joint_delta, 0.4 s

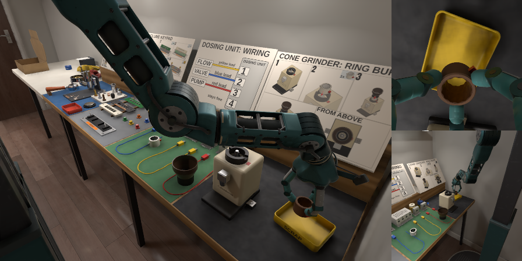R joints 44 24 63 23 -52 143, 460 -320 893, 0 -1 -100, -96 27 -1, 40, tips 0 -28 152, 24 14 152, -25 14 151. Torso joints 835. Base. Camera -36 -449 1355, 58 65 -49, 75 -67 -1

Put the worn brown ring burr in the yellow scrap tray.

R481483522424562560485t500515494i483490492m517488492 B500500500
